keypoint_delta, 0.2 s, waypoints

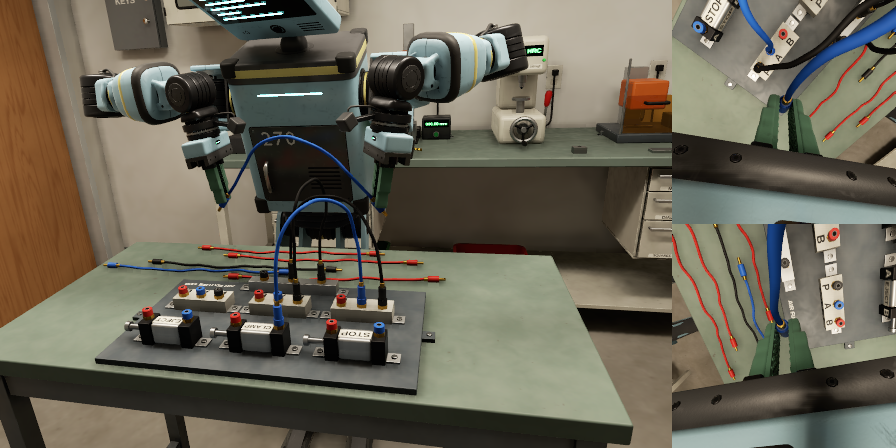R -245 263 936, 16 99 -2, -21 1 -98, 12. L 63 252 817, -16 99 -4, -25 0 97, 12. Base. Camera 478, -2 34 94, 100 6 0

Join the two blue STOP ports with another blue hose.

R509505464533491481537491504 L519502459469491473466491497 B500500500
